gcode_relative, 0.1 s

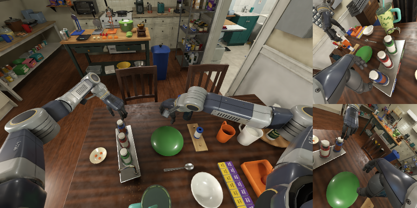R 508 -89 284, -1 0 -100, 87 50 -1, 56, tips 15 11 125, 24 82 126, 6 83 126, -10 40 66, -22 39 60. L 587 187 217, -1 0 -100, 42 91 0, 52, tips 15 -13 125, 24 -81 126, 6 -80 125, -10 -40 66, -21 -40 59. Base. Camera 130 -7 776, 69 -5 -72, -7 -100 0

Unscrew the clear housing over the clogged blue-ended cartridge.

T1 G91 G1 X-2.8 Y0.4 Z1.3 A0.0 B-0.1 C0.0 S56.1
T2 G91 G1 X-2.8 Y0.3 Z1.5 A0.0 B-0.2 C0.0 S52.0
M100 (base) -1.3 0.3 0.0
